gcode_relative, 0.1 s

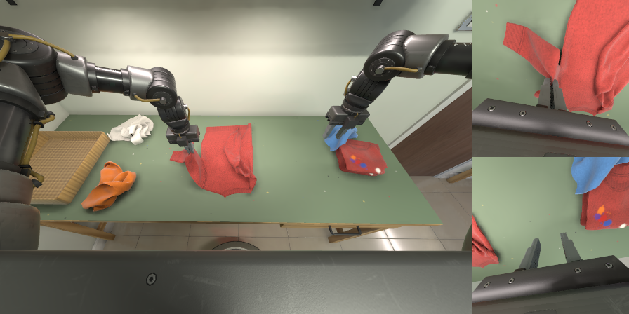R 546 -373 968, 0 0 -100, -1 -100 0, 40. L 530 190 892, 0 -5 -100, 8 -100 5, 3. Base. Head 0 54. Camera 123 0 1415, 58 0 -81, 0 -100 0

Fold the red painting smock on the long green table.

T2 G91 G1 X0.1 Y-10.2 Z6.3 A-0.3 B-0.2 C0.0 S1.3
